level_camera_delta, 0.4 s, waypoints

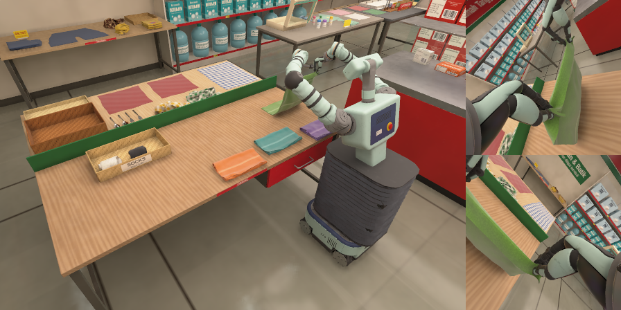R 555 758 1781, -3 100 4, -58 -5 81, 1, tips 13 31 105, 19 43 106, 6 45 106. L 395 755 1667, -3 100 4, -7 4 -100, 0, tips 13 -32 104, 18 -42 105, 5 -42 105. Base. Camera 1814, 0 64 77, 100 0 0

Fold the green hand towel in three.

R510518485495500497499t504534482i496478488m498486493 L510518484495499497500t504467482i496523487m500510494 B500500500
